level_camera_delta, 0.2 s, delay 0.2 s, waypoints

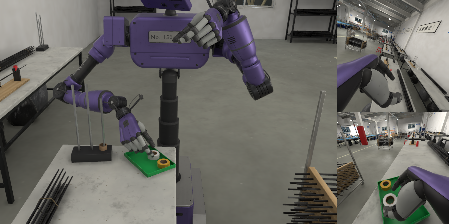R -83 920 1624, 62 79 0, -1 0 -100, 48, tips 26 30 217, 26 133 220, 11 76 130, -17 70 116, -37 68 104. L 57 264 1444, -82 52 -26, -23 11 97, 37, tips 26 -36 218, 27 -123 220, 10 -76 129, -17 -70 116, -37 -68 104. Camera 978, 1 39 92, 100 -1 0

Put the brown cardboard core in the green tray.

R500500501499501499499t501500500i500499500m500500500r500501499l500500500 L500500500500500500497t500496500i500499500m500500500r500500501l500500501
